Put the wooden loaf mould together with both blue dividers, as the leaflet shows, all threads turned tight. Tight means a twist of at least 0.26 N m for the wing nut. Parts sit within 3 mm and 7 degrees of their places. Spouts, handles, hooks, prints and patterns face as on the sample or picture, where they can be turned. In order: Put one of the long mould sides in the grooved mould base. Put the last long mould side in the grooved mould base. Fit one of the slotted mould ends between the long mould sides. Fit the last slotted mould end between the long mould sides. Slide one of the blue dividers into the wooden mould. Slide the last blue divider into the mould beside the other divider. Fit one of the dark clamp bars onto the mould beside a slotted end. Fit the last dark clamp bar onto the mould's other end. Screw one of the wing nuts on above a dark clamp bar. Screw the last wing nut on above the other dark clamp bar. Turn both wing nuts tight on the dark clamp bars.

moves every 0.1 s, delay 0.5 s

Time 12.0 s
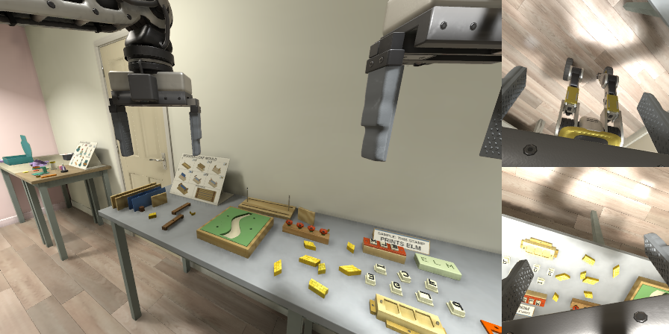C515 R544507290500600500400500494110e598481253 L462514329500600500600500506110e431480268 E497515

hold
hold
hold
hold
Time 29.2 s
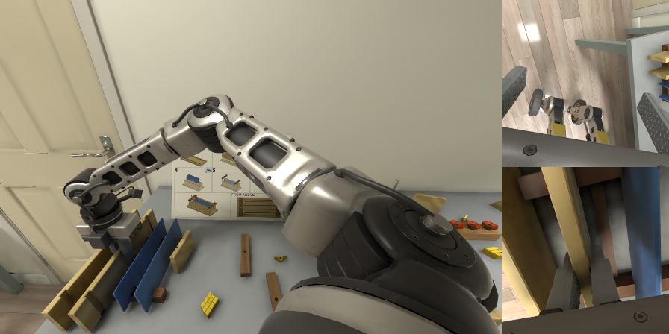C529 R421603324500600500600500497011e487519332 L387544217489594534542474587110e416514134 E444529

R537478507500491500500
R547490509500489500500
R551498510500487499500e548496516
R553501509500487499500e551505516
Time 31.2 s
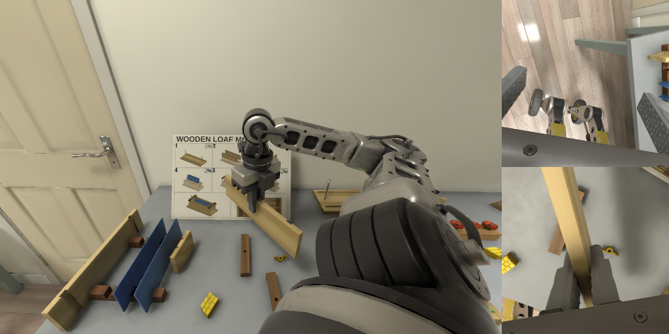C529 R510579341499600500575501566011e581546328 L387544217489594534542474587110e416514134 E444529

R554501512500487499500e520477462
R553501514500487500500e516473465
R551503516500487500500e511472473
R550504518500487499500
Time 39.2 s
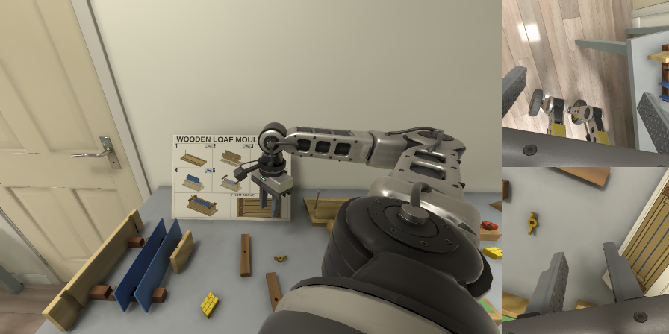C529 R508588348500600500437500578036e579534331 L387544217489594534542474587110e416514134 E444529

R448500489500488500500e447498516
R449500489500488501500e448497511
R449499488500487501500e448499507
R448499488500487500500e447500502
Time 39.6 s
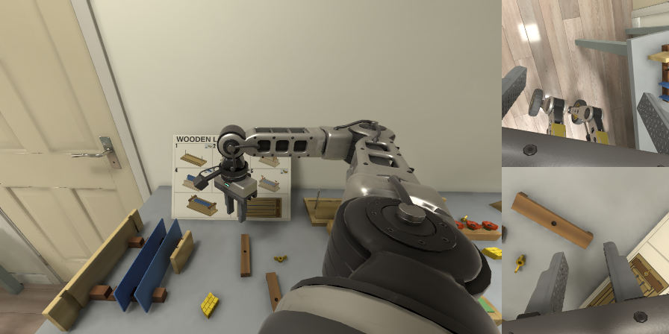C529 R482588342500600500422500562036e557535344 L387544217489594534542474587110e416514134 E444529

R448499489500487500500e447499498
R448500489500488501500e449499494
R448500489500488501500e451499488
R448500489501487501500
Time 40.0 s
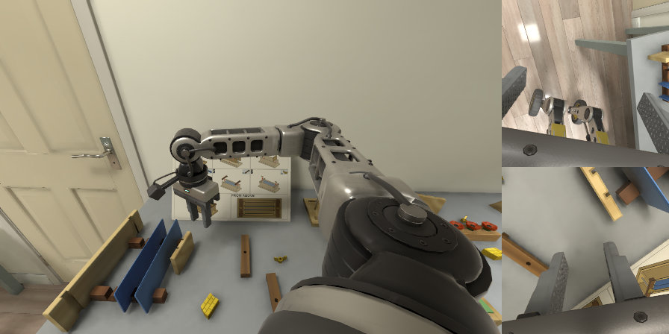C529 R459588336500600500411501546036e533534349 L387545217489594534542474587110e416514134 E444529

R448500489501487501500
R449499489500488500500
R451500489500488500500
R458501491500489501500
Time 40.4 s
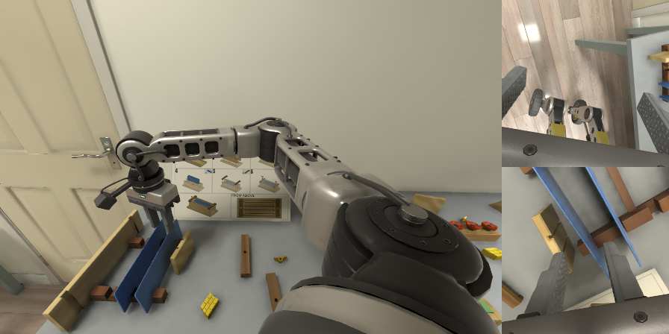C529 R436588331500600499404501528036e510534346 L387545217489594534542474587110e416514133 E444529

R467502493500492501500
R481504496500496501500
R492505499500498501500
R497504501
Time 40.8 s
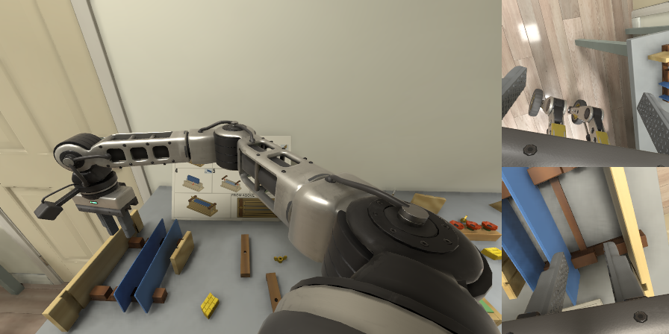C529 R414588326501600500400501509036e488534335 L387545217489594534542474587110e416514134 E444529

hold
hold
hold
R503505500501500500485
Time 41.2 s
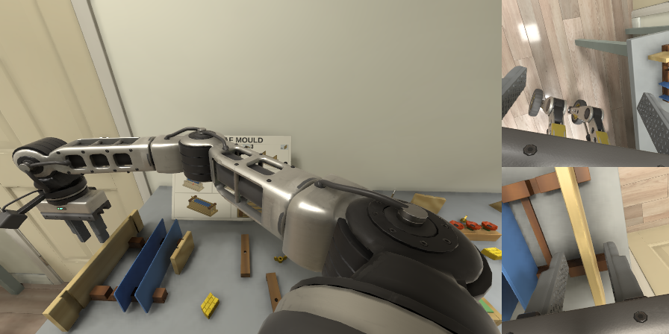C529 R407590325500600499400500503036e479535328 L387545217489594534542474587110e416514134 E444529

R506511500
R505521501
R502528501
R501527500
R500521500
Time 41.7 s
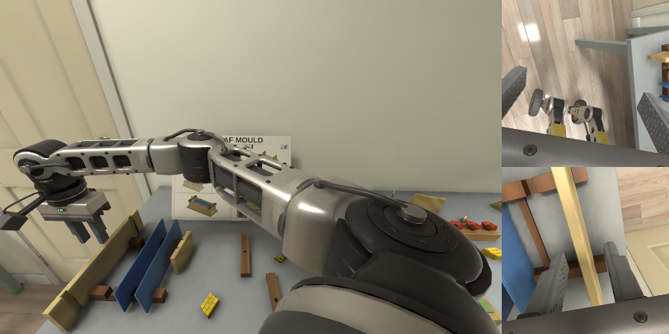C529 R407590324500600500400500503036e479535328 L387545217489594534542474587110e416514134 E444529

R500514500
R500510500
R500505500
R500502500
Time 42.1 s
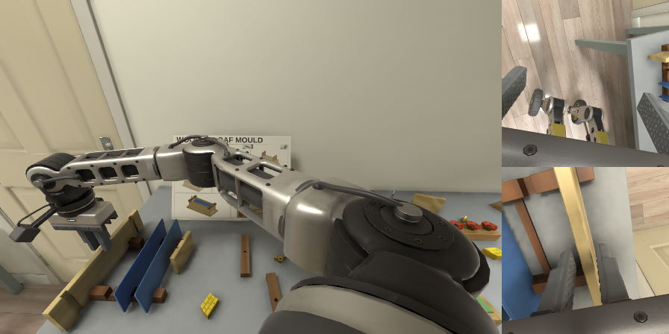C529 R408600325500600500400500503021e480540329 L387545217489594534542474587110e416514133 E444529

hold
R500500500500500500479
hold
hold
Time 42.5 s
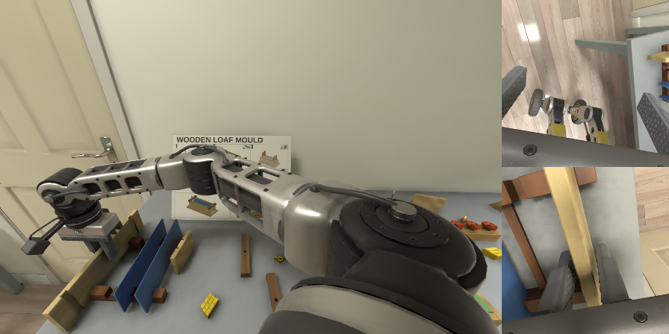C529 R408606325500600500400500503021e480543328 L387545217489594534542474587110e416514133 E444529

hold
hold
hold
R500494500
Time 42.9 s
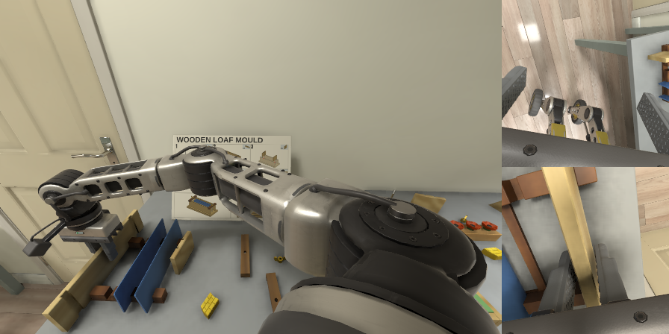C529 R408606325500600500400500503011e480543328 L387545217489594534542474587110e416514134 E444529

R500485500
R500471500
R503461501
R512461505500503501500
R523466508500506502500
R535472513501509503500
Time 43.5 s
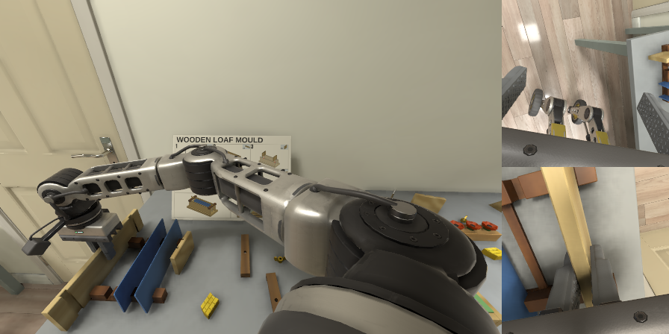C529 R409602325500600500400500503011e480541329 L387545217489594534542474587110e416514133 E444529

R543477516502510504500
R545479516501511504500
R546480516501511504500
R546480517501511504500
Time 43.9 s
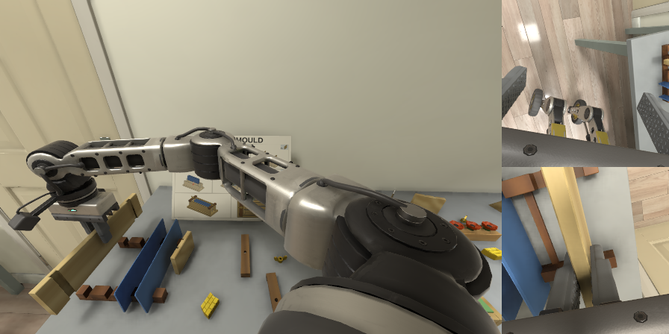C529 R414587327498600501400498508011e487534334 L387545217489594534542474587110e416514134 E444529

R546480517501512504500
R546479516500512505500
R546479516500511505500
R545479517500511504500
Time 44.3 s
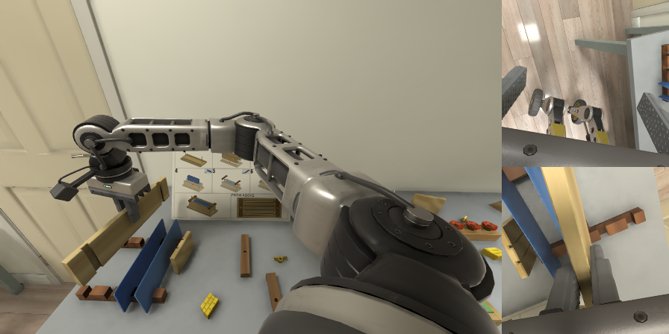C529 R433577334491600504403491524011e508530345 L387545217489594534542474587110e416514133 E444529

R545479517500511504500
R545479516500511505500
R546479517500511505500
R546479517499511505500
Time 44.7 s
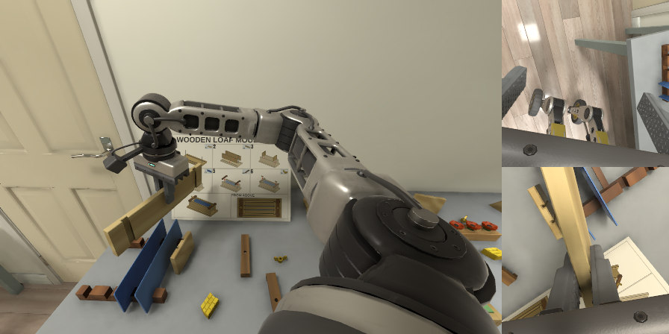C529 R454568341485599507410483540011e532529349 L387545217489593534542474587110e416514133 E444529

R546480517499511505500
R546482516499511505500
R547485517499511504500
R548489517498511503500e532511480
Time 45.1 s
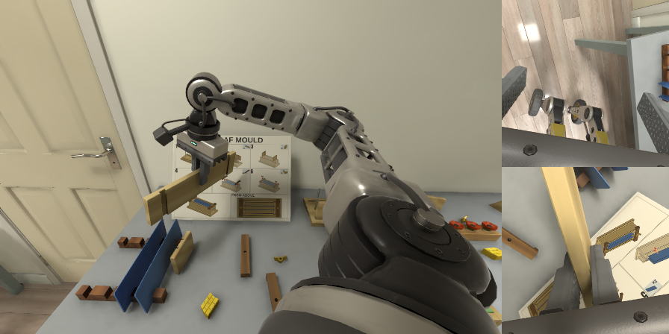C529 R476558350478597510421476557011e553530345 L387545217489593534542474587110e416514133 E444529

R549494517497512502500e527513479
R550499517497512501500e523513479
R550504517496511499500
R550511517495511498500
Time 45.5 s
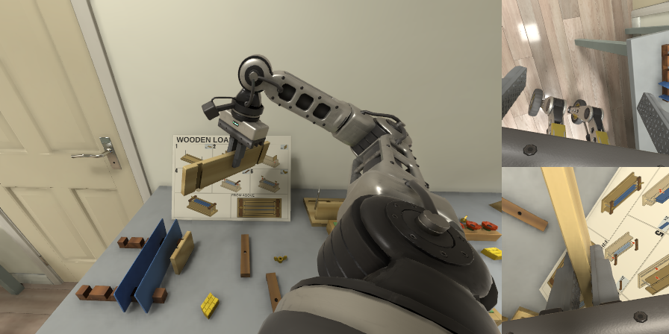C529 R494551356473595513432472568011e572533337 L387545217489594534542474587110e416514133 E444529

R549516516495511497500e521498477
R548518515496511496500e522488475
R548518515496511496500e519483476
R548517516496511496500e513483479
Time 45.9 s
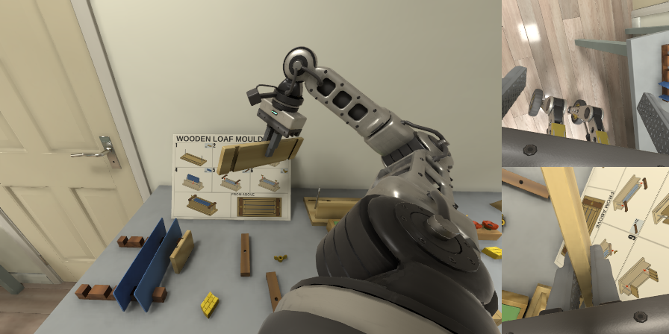C529 R517550364473596512446475580011e583538327 L387544217489593534542474587110e416514134 E444529

R549518516496512496500e510489484
R548519515496512495500e505498492
R548519515496511495500
R548519516496511495500
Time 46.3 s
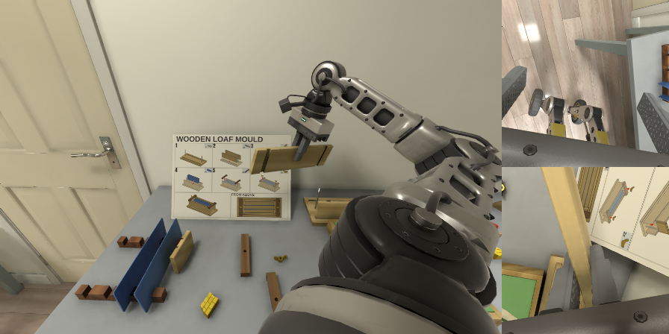C529 R541559372481598509461484591011e592535317 L387544217489593534542474587110e416514134 E444529

R548519516497511495500
R548518515498511495500
R548519515497511495500
R543524514497511495500e494504509
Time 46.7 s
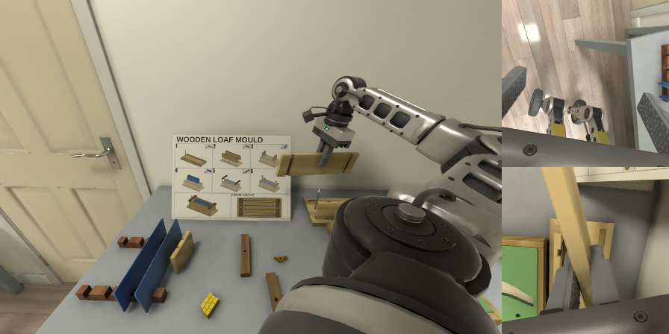C529 R560567378488599505475492596011e595532312 L387545217489593534542474587110e416514133 E444529

R537529513498509496500
R523533509500505497500
R510534504500502498500
R502527501
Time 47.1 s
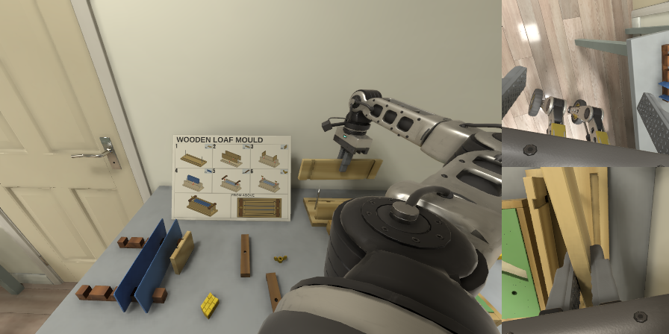C529 R584577386496600501494499600011e594530314 L387545217489593534542474587110e416514134 E444529

R499517501
R498508501
R499502500
hold
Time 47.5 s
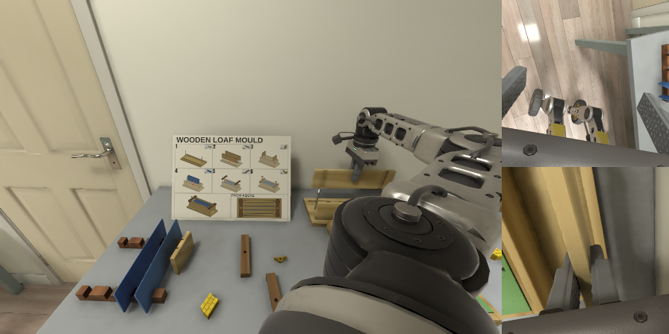C529 R593590389500600500501500600011e592533317 L387545217489594534542474587110e416514133 E444529

hold
R499503500500501500500
R499508500
R499512500
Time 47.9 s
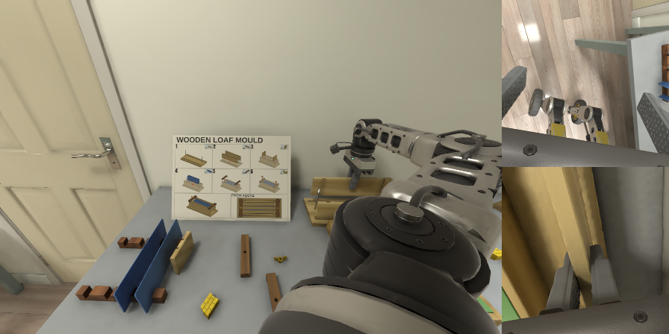C529 R593595389500600500501500600011e592534317 L387545217489594534542474587110e416514133 E444529

R499514500501501500500
R499513500
R500510499e500506501
R500507500
R500506500
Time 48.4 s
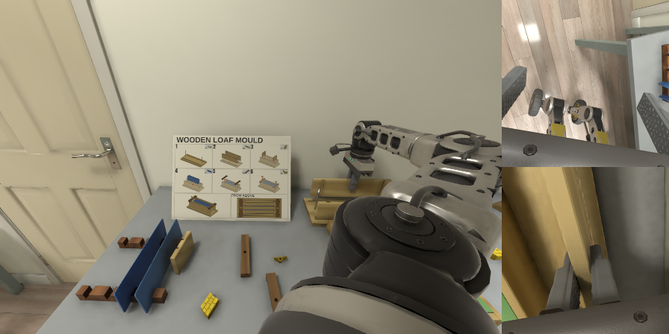C529 R593598389500600500502500600011e591534318 L387545217489594534542474587110e416514133 E444529

R500505500
R500504500
hold
hold
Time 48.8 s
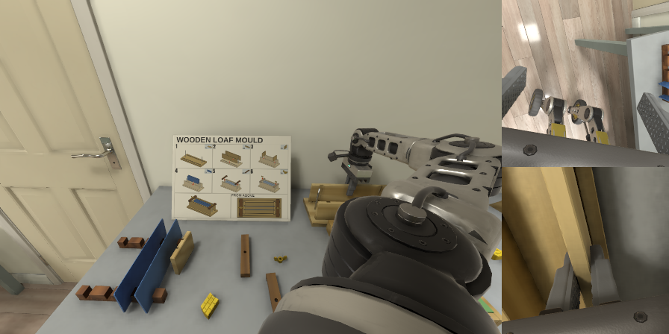C529 R592602389500600501503499600011e591536317 L387544217489594534542474587110e416514134 E444529

R500501500
hold
R500502500500500500517
hold
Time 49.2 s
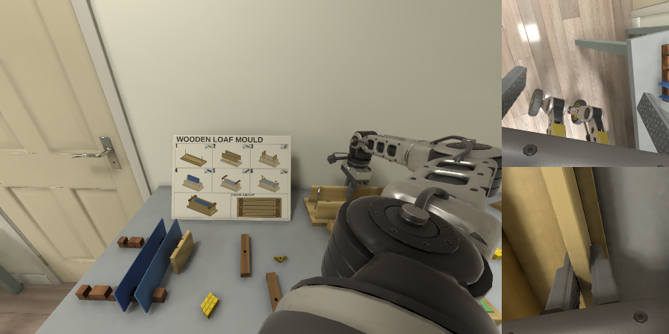C529 R592604389500600501503499600011e591536318 L387544217489593534542474587110e416514134 E444529

hold
hold
R500498500
R500493500
R500485500
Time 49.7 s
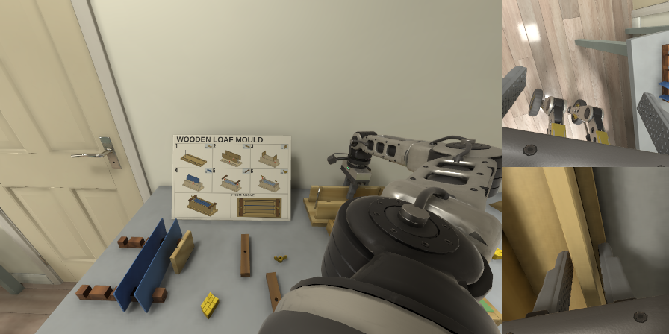C529 R592605389500600501503499600028e591536318 L387544217489594534542474587110e416514134 E444529

R500471499
R498460499499501500500
R491459496499504500500e502492497
R480465493500507500500e504495494
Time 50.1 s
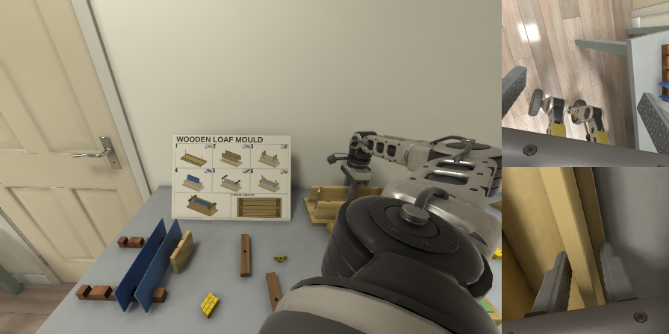C529 R592603389500600501503499600028e591536318 L387544217489594534542474587110e416514134 E444529

R468478487500511500500e506499491
R457491483500516500500
R451500481500518501500
R449504480499518501500
